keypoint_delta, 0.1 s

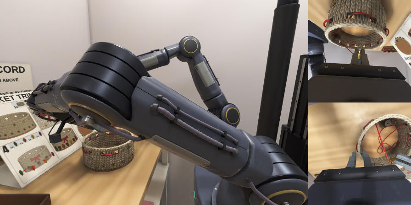R -149 225 666, -1 100 0, -34 0 -94, 21. L -207 220 561, 40 64 65, -85 0 52, 7. Base. Camera 347, 0 20 98, 100 -1 0

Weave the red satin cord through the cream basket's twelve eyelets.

R505484490475500505488499502 L500500500505500497494500504 B500500500
